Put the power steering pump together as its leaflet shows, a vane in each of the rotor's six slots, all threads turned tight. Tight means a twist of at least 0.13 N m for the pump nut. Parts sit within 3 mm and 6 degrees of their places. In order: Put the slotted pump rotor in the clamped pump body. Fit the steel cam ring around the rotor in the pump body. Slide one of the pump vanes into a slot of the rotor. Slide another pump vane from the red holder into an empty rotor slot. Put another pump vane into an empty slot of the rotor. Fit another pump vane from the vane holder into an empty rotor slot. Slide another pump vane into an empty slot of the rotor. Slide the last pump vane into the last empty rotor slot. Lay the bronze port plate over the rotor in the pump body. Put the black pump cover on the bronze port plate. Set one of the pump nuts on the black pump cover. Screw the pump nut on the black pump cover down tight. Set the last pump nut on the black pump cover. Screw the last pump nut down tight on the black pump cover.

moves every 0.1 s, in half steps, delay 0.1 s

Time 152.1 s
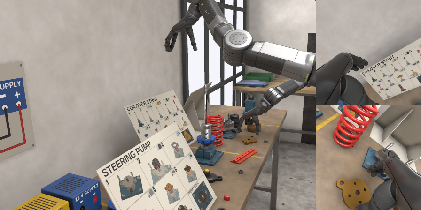C513 R612631620498600502416497555078t515504626i523599626m506594626r490540564l479539557e700566645 L526519579500600500588500453096t515512623i521394624m504394625r487393622l472396602e567517507

R503524497i501502498
R503538497i501503499r500500501
R503542497i501504498
R503538497i500503499
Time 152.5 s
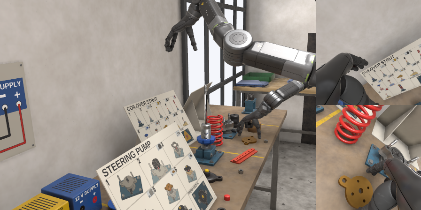C513 R612637620498600502416498555087t515495624i524596627m506599625r490540566l479539559e700569644 L526519579500600500588500453096t515512623i521394624m504394625r487393622l472396602e567517507

R503528497i500504498
R501514498i500503499
Ri500504498
Ri500504498
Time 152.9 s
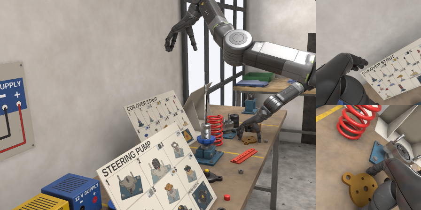C513 R612641620498600502416498555087t515494624i523595627m506599625r490540566l479539559e700570643 L526519579500600500588500453096t515512623i521394624m504394625r487393622l472396602e567517507

Rt500503500i500502498m500497500
Rt500509500i501497498m500492500
Rt500513500m500488500
Rt500514501i500492499m500489500
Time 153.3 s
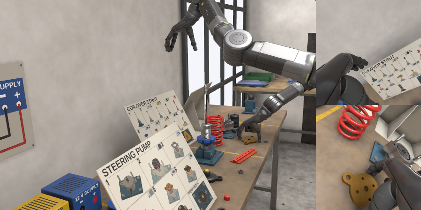C513 R612641620498600501416498555084t514495624i524593626m506595625r490540566l479539559e700570643 L526519579500600500588500453096t515512623i521394624m504394625r487393622l472396602e567517507

Rt501508501i500496500m500495501
Rt501508501i500495500m500501500
Ri500501500
Ri500501500
hold
